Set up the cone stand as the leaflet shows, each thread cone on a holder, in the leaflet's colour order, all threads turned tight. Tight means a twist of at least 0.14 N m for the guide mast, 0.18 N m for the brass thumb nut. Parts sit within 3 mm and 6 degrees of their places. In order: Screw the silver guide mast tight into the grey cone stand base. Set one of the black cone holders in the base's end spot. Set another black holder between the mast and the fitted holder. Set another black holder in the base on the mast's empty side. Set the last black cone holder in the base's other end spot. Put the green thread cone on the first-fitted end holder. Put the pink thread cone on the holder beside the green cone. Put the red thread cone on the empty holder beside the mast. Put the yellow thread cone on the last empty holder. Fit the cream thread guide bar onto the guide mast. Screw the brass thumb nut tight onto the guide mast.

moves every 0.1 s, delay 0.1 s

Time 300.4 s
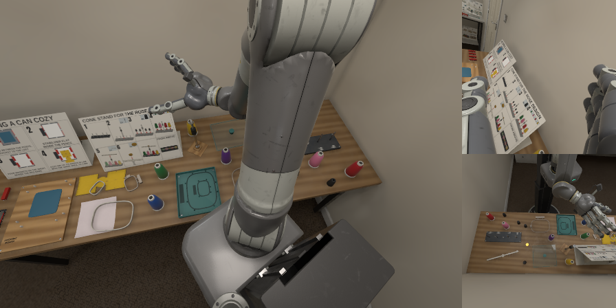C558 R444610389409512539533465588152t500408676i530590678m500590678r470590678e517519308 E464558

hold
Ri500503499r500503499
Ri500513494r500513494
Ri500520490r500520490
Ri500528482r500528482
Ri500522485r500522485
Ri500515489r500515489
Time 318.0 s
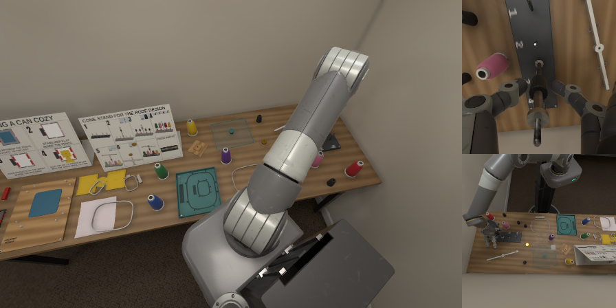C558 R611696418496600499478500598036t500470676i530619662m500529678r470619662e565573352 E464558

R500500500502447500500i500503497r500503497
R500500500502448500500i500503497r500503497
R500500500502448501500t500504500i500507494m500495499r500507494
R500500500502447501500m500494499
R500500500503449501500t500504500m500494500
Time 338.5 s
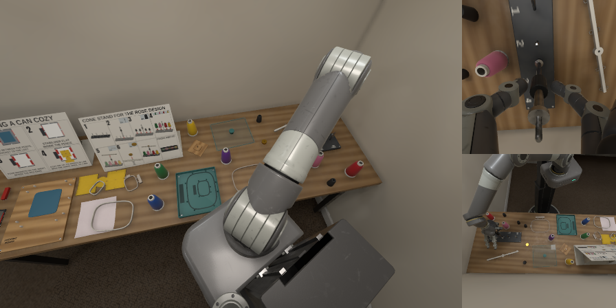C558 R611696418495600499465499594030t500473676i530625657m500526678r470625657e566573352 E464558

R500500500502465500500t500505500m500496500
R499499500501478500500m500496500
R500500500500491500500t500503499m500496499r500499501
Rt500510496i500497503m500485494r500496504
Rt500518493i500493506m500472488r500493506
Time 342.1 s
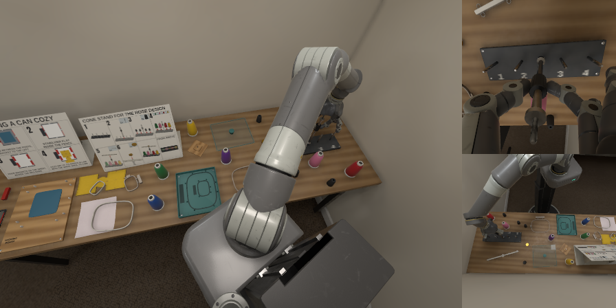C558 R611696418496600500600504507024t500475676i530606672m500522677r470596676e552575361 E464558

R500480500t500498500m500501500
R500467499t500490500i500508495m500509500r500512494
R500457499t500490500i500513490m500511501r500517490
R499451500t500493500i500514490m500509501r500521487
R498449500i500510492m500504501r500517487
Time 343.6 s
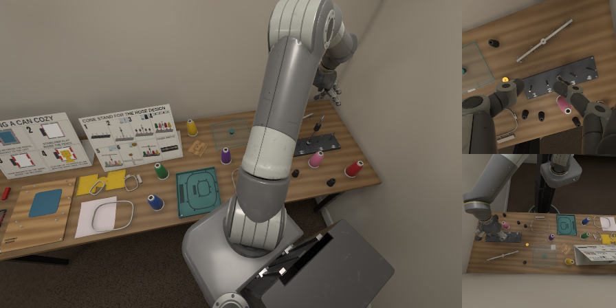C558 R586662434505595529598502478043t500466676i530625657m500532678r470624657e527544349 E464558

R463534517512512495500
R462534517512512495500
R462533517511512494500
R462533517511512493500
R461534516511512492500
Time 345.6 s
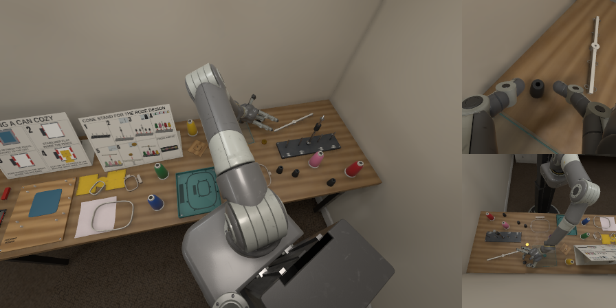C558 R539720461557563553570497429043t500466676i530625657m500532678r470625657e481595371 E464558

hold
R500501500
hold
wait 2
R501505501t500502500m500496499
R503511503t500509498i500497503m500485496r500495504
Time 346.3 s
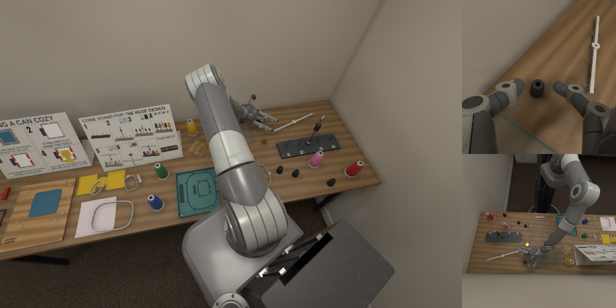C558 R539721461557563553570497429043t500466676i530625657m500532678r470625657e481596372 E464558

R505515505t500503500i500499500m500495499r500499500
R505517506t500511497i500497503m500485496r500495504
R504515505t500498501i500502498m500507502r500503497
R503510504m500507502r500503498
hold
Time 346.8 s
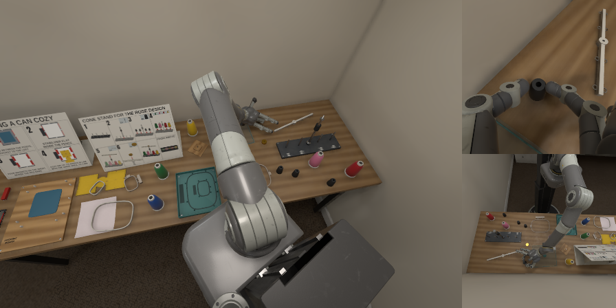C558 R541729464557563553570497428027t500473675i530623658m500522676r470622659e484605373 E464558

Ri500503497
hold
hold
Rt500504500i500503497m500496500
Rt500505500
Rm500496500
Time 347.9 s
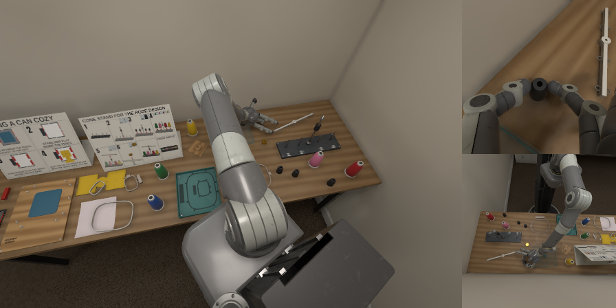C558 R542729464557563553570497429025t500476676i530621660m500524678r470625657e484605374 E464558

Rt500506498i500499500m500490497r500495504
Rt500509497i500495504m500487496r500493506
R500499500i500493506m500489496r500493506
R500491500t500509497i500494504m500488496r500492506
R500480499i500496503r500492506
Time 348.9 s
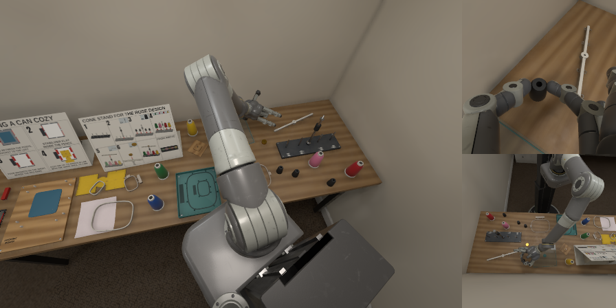C558 R547707454557563553569498428022t500476675i530604672m500521677r470605672e481584368 E464558

R524488457500502500500i500494503r500495503e509473493
R525493455500503500500i500494503r500495502e515477496
R525493456499503499500i500494503r500496502e518478496
R524494456e519480496
R524494455500502500500i500497501r500496502
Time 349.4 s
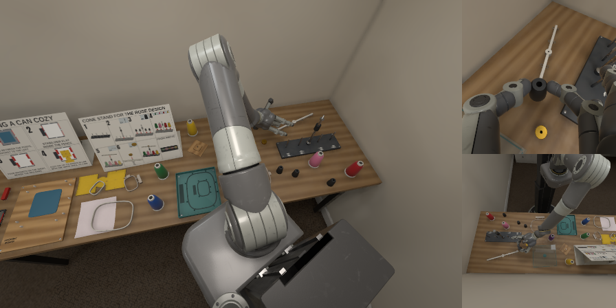C558 R559703431559563550567497425022t500476675i530597676m500521677r470598675e490570365 E464558

R524494456500503500500
R524495457
R522498464500502500500
R521502474500502500500
R518507488
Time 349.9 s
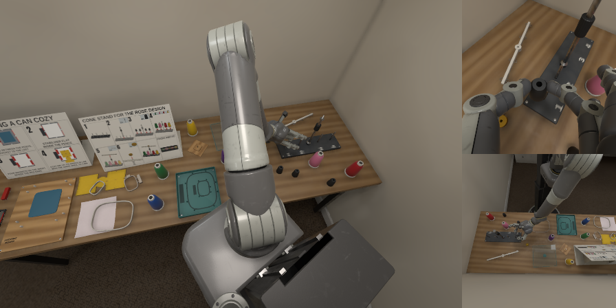C558 R573702410561563548564497423022t500476675i530595676m500521677r470595676e501564365 E464558

R513511499
R507507502
hold
hold
R500500500
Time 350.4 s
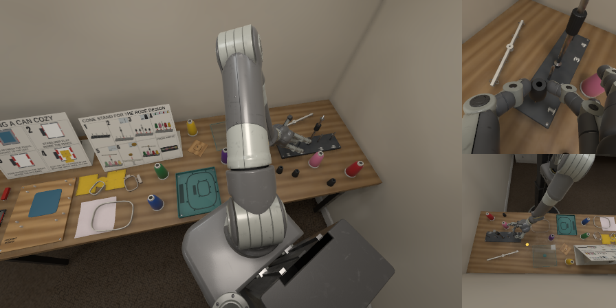C558 R575704410561563548564497423022t500476675i530595676m500521677r470595676e504567366 E464558

R500501500
R501505500
R501509501500501501500
R500512501
R500514500
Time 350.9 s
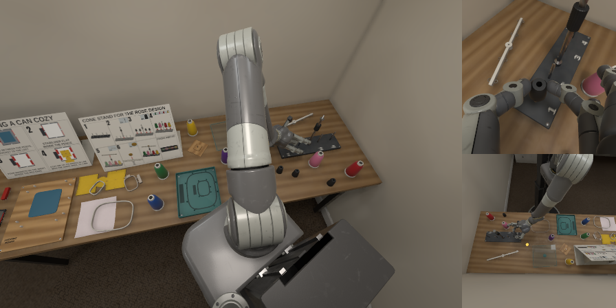C558 R576709410561563547563497422022t500476675i530595676m500521677r470595676e505570368 E464558

R500522500
R500530500
R500531500
R500526500
R500518499
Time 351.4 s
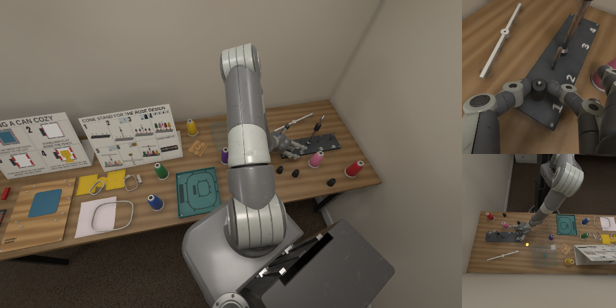C558 R576723410561563547563497422022t500476675i530595676m500521677r470595676e506584373 E464558

R500511499t500507498m500492498
R500505500t500502499m500497499
R500502500t500499500m500501500
Rt500498500m500502500
Rt500496500m500503500
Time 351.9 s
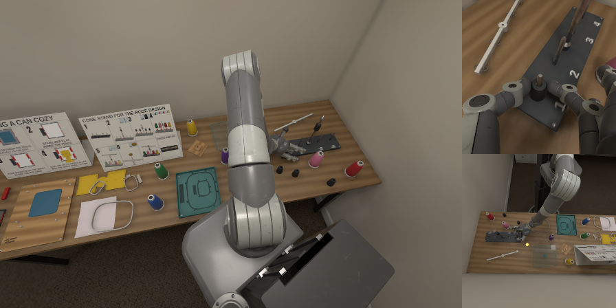C558 R576726410561563547563497422026t500475676i530595676m500524678r470595676e506587374 E464558

Rt500495500m500504500
Rt500494500i500514492m500505500r500514492
Ri500517491r500520488
Ri500517490r500522486
R500498500t500496500i500515490m500504500r500516489
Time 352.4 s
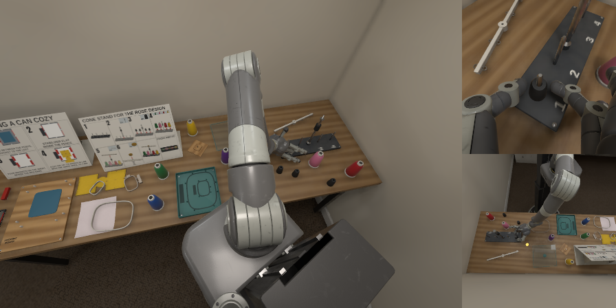C558 R576726410561563547563497422037t500469676i530612667m500529678r470615665e506587374 E464558

R500489500i500513490r500511492
R500479498i500511492r500507494
R500469492500503500500
R501465484500507500500r500502498
R501474474500512500500i500501499r500504496
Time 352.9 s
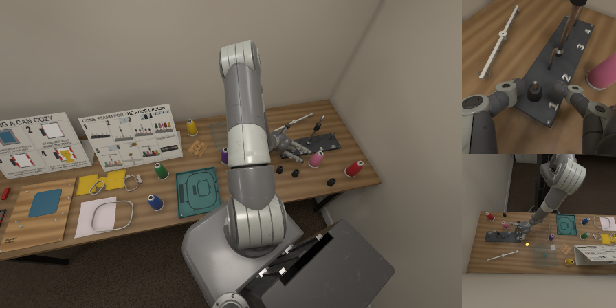C558 R576713406563564544559498419043t500466676i530624657m500532678r470621660e504575370 E464558

R501488466500516499500
R501500461500518499500
R501505459500519499500
R501507458499519499500
R500508458499519499500
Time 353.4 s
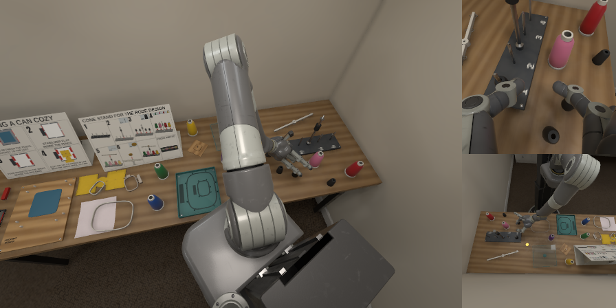C558 R577712382575563519526497404043t500466676i530625657m500532678r470622660e494574368 E464558

R500510463500517500500e492511503
R501513470499514500500e499513505
R505516480499510499500e502517507
R507517491500505499500
R505511497500502500500
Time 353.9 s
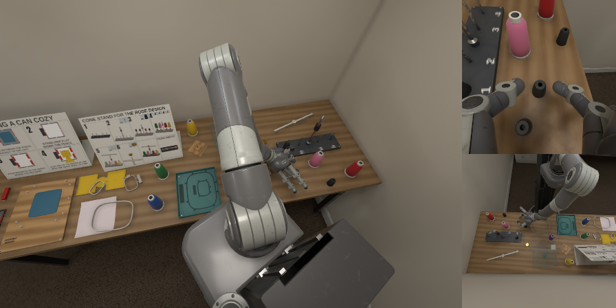C558 R578719370578562505508497400043t500466676i530625657m500532678r470622660e493582371 E464558

hold
hold
hold
R502505500t500503500m500498500r500503497
R504511500i500499501m500496499r500502498
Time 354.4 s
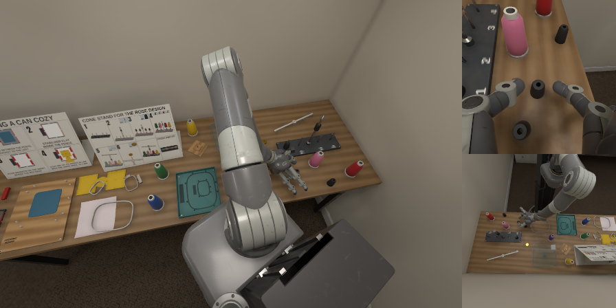C558 R579721370578563504507497400043t500466676i530625657m500532678r470622660e494584372 E464558

R506516500499500500500i500500501m500498500r500503497
R507518501t500502500i500499501m500496500r500503497
R507515500t500499500i500500499m500501501
R504510500t500500501m500500501
R502505500t500500501i500503497r500503497
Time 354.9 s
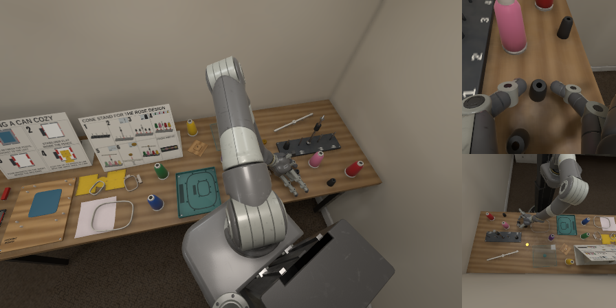C558 R582729370578563503507496400038t500468676i530620661m500529678r470620661e495593375 E464558

Ri500503497
Ri500503497
Ri500503497r500503497
Rt500506500i500505496m500495500r500506495
Rm500494500
Rt500507499
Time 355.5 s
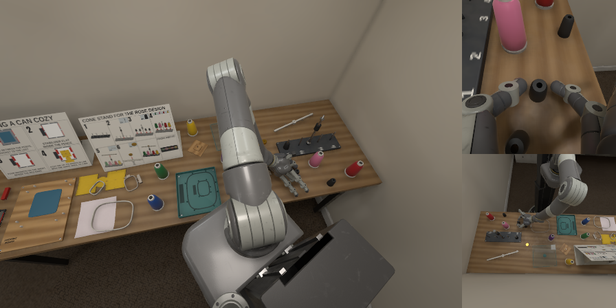C558 R583729370578563504507497400031t500472677i530621660m500526678r470621660e496593375 E464558

Rt500507499m500494499
Rt500506500m500494500
Rt500501500m500498500
Rt500503499i500501499m500493498r500499500
Rt500506497i500497503m500488495r500496504
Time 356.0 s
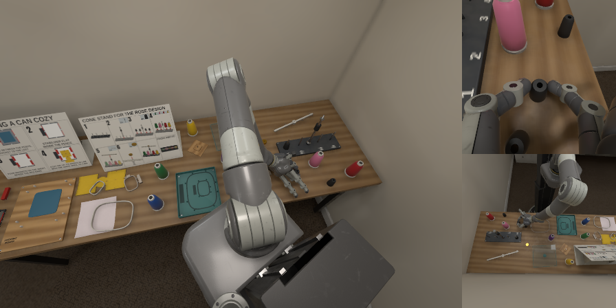C558 R582729370578563504507497400024t500476676i530623659m500522679r470622659e496593375 E464558

R500498500t500509496i500492506m500486494r500492507
R500489500i500490508m500487495r500492507
R500479501t500510497m500487496r500491507
R501471506i500492505r500493505e503469492
R504468515500501500500i500492505r500495503
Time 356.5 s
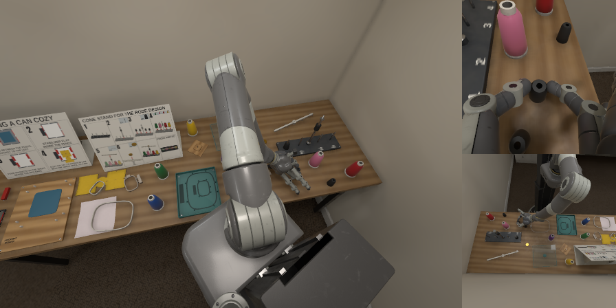C558 R583719373578563504507497400022t500477676i530610668m500522678r470610669e496584372 E464558

R508472529500502500500
R511478542500502500500t500509497i500492505m500486495r500496502
R511481547500503500500i500492504r500494504e521485497
R510481549500503500500r500493504e525488498
R509482550500503499500e524492499
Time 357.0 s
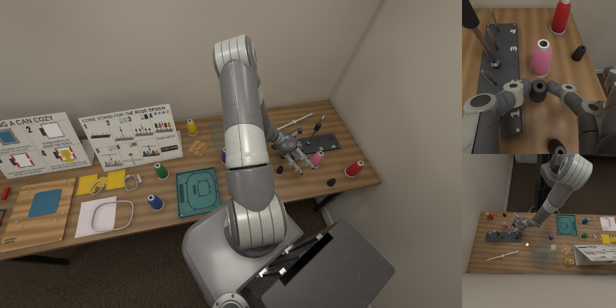C558 R588707397578563500502497400022t500477676i530599674m500522678r470603673e505573369 E464558

R507483549500503499500i500495502r500498501e522498501
R506487543500502500500r500498501e517503502
R508493535500501500500
R510502521
R512508510
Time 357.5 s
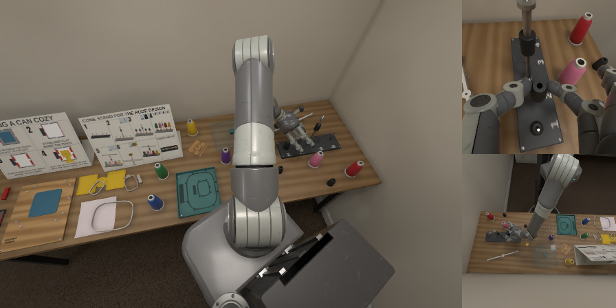C558 R592703415578563496499496400022t500477676i530595676m500522678r470600674e514576371 E464558

R508507503r500498501
R502502500501500500500
hold
hold
R500505501
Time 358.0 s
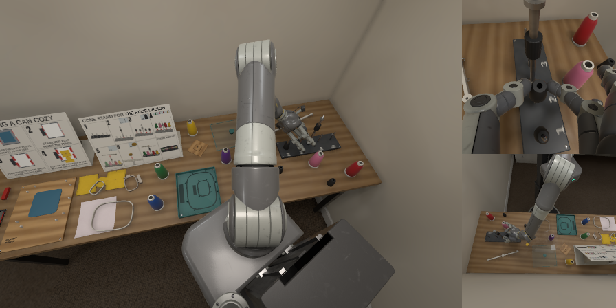C558 R594705415578563497499497400022t500477676i530595676m500522678r470599675e516578372 E464558

R501510501499499500500
R501512500
R500514500
R500522500
R500531500
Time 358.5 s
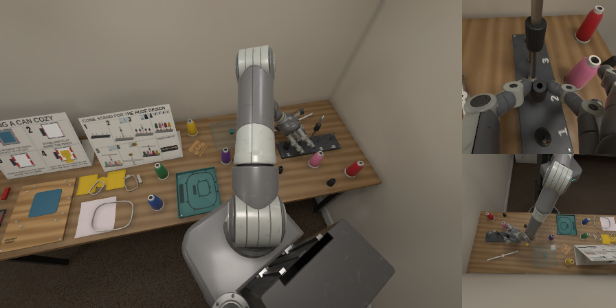C558 R595713416578563497499496400022t500477676i530595676m500522678r470598675e516585374 E464558

R500531500
R500525499
R499517499
R499510500t500507498m500489497
R500505501t500502499m500496499
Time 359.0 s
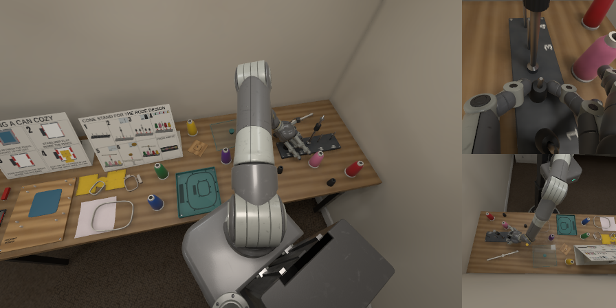C558 R594725415578562497499496400022t500477676i530595676m500522678r470598675e516596377 E464558

Rt500499500m500501500
Rt500498500m500502500
Rt500497500m500503500
R500501499t500495500m500504500
Rt500493500i500514493m500506500r500513492
Rt500495500i500520489m500504500r500519488
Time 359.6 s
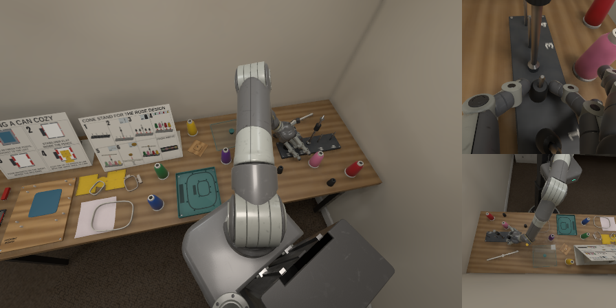C558 R595726415578563497499496400033t500472676i530597675m500527678r470600674e516596377 E464558

Ri500522486r500520487
R499498500t500496500i500515489m500503500r500514489
R495492500i500511491r500509493
R489484500
R480476495500498500500i500504496
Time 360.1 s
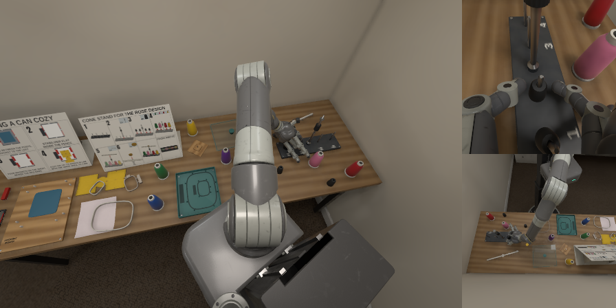C558 R593723415578563497499496400042t500467676i530621660m500531678r470620662e514592376 E464558

R472471489500496500500i500502498r500505496
R466471483500494500500
R463472479499493500500e471464485
R463474478499492500500i500501500r500501499e472465482
R464474478500492500500e471468480
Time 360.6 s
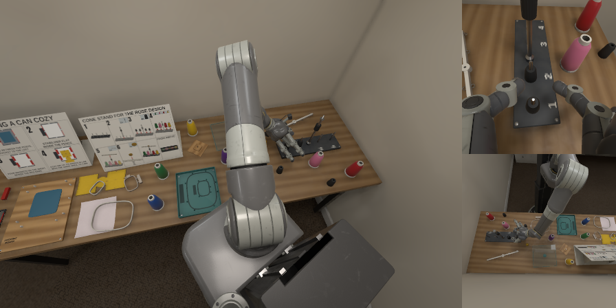C558 R576708408577563506511496401043t500466676i530624657m500532678r470625657e498572368 E464558

R463474477500492499500e472469478
R463474477500492499500e475470476
R465476478500493500500
R468478481499494500500
R476483486499495499500
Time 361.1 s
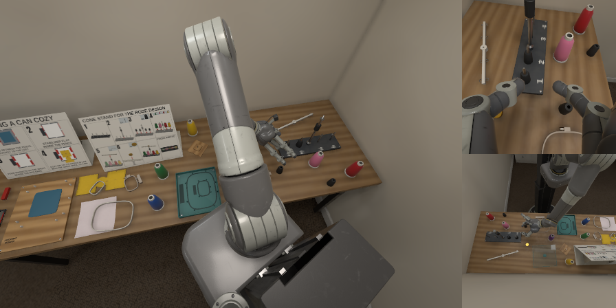C558 R555694396575563519527497404043t500466676i530625657m500532678r470625657e485555354 E464558

R484489490500497499500
R492495495500498500500
hold
hold
hold
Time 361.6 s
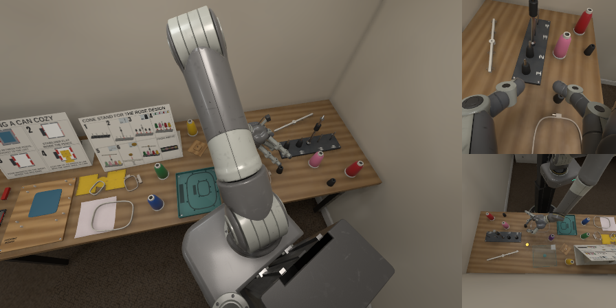C558 R549690392574563522532496405043t500466676i530625657m500532678r470625657e482552351 E464558

hold
B494500506
B484500516
B472499528
R500499498500500500500 B462499538
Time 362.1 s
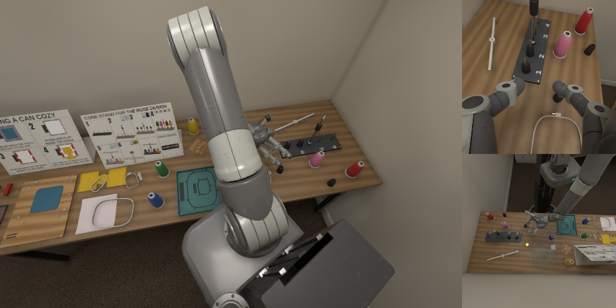C558 R549690392575563522531496405043t500466676i530625657m500532678r470625657e483552348 E464558

B453498546
B446497554
B441497559
B438497561
B436496564
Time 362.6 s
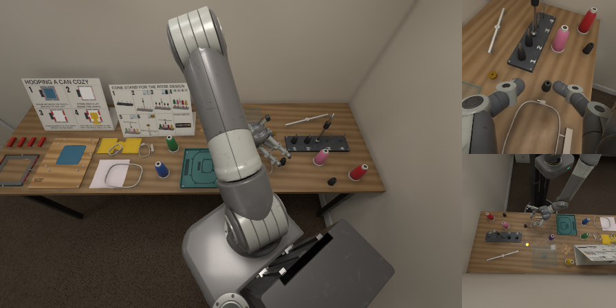C558 R549690392575563522531496405043t500466676i530625657m500532678r470625657e483552347 E464558

R500500500 B437496564
B440497559
B445497553
B452497548
B461498539
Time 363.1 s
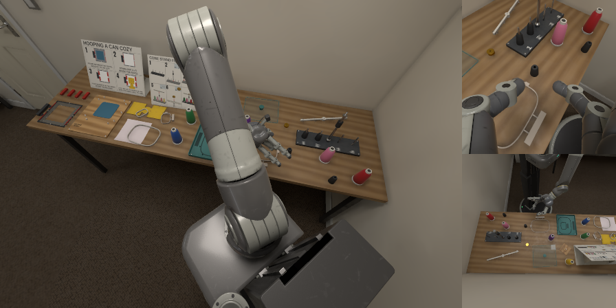C558 R549690392575563522531496405043t500466676i530625657m500532678r470625657e482552348 E464558

R500501501 B471499527
B482499517
R501501501
R500500501 B499499498
B500499490
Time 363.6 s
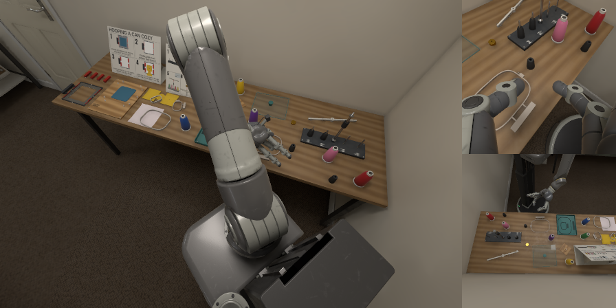C558 R549690392575563522531496405043t500466676i530625657m500532678r470625657e483552351 E464558

B500499482
B500499474
B500499466
R501500500 B501499458
B501499451
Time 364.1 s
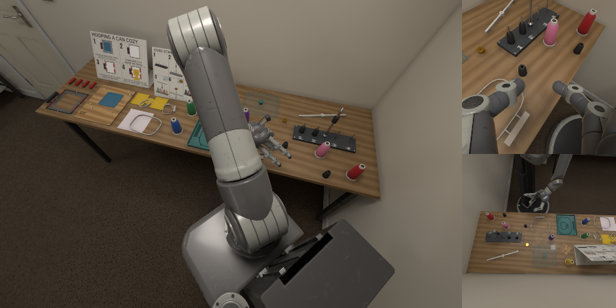C558 R549690392575563522531496405043t500466676i530625657m500532678r470625657e484552352 E464558

B500499445
B499499440
R501500500500501500500 B499499434
B500499430
B500499426
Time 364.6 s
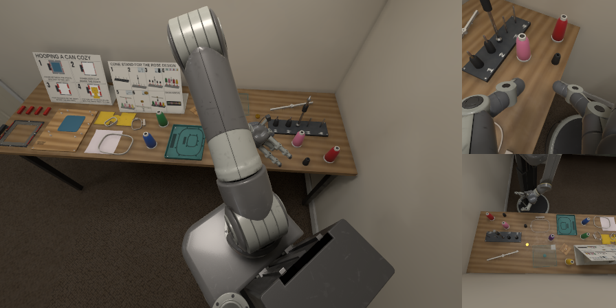C558 R550690392575563521530496405043t500466676i530625657m500532678r470625657e485552352 E464558

B500499424
B499499421
B499499421
B499499420
B499499420
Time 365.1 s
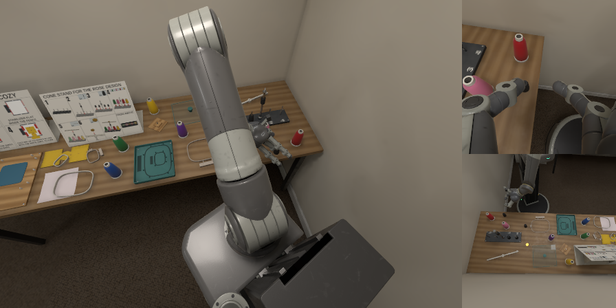C558 R550690392575563521530496405043t500466676i530625657m500532678r470625657e483552351 E464558

B499499421
B499499423
B499499426
B499499430
B499499433
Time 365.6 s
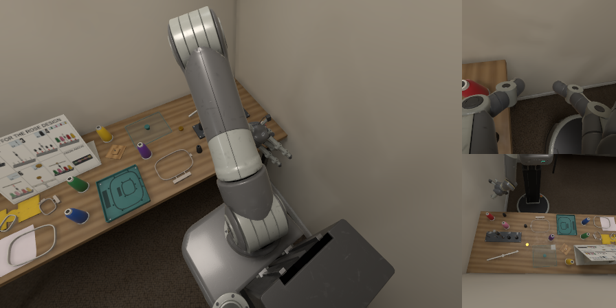C558 R550690392575563521530496405043t500466676i530625657m500532678r470625657e485552352 E464558

B499499438
B499499444
B499499451
B499499457
R499500500 B500499464
